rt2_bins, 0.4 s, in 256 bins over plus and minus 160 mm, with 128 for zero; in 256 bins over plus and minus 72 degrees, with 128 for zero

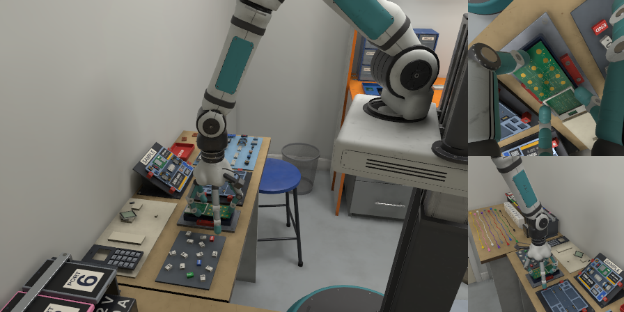R 458 199 46, 0 0 -100, 98 21 0, 76, tips 0 -44 146, 99 -32 140, 29 37 147, -29 37 147, -98 -32 140. Base. Camera 86 924 637, 35 -81 -47, -92 -40 0

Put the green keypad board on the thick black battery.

0 129 129 124 128 128 128 156 128 128 128 128 128 128 128 128 128 128 128 128 128 128 128 128 128 128
